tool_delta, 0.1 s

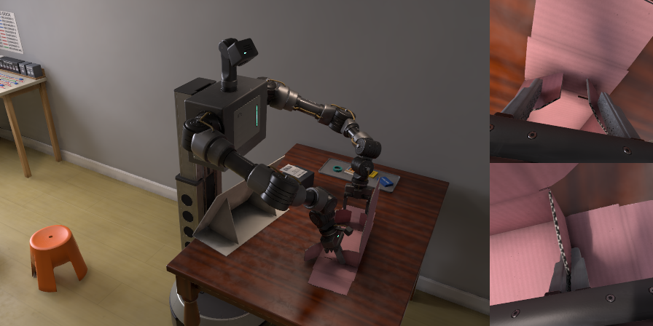R 380 1165 1299, 43 88 -19, -41 0 -91, 3. L 479 1131 1555, -8 96 -26, 95 -1 -32, 80. Base. Camera 1184, 0 50 87, 100 -1 0

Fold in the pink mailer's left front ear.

R497501506500498500501 L469497510491511511500 B500500500
